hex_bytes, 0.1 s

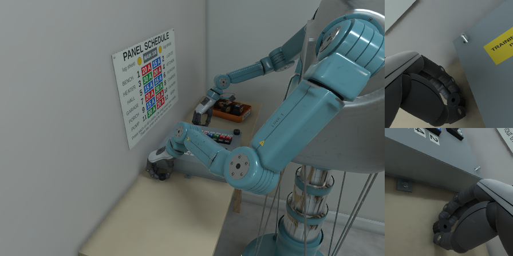R 32 622 1065, -3 100 3, -87 -1 -49, 20, tips 15 29 125, 24 63 126, 7 64 125. L -129 621 721, -1 100 3, 99 2 -17, 21, tips 15 -26 125, 24 -62 126, 7 -62 125. Base. Camera 631, -2 51 86, 100 3 0

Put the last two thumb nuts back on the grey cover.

800800800800800800F64800800800800800800800800800800800800800800800F547FF7EB7F2800800800800800800800800800
